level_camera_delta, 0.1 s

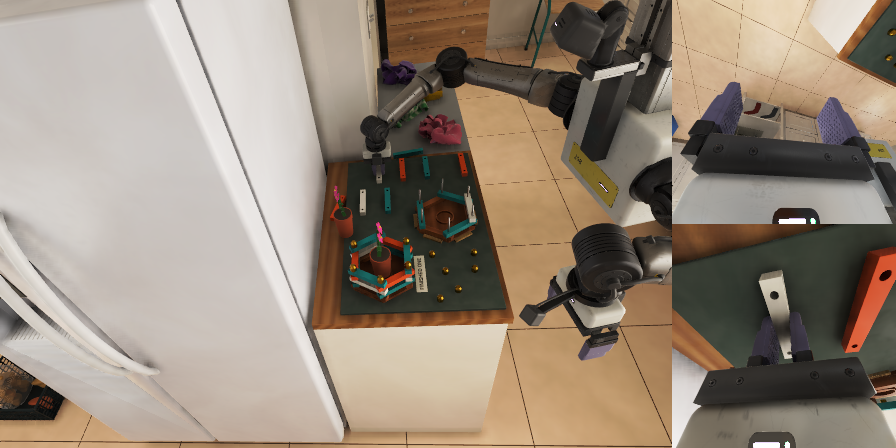R 0 1007 1228, 0 100 0, 100 0 -5, 17. L 295 689 381, 0 100 0, -15 0 99, 94. Base. Camera 1036, -11 71 69, 99 15 0

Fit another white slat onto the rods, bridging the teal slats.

R500494500500500500493
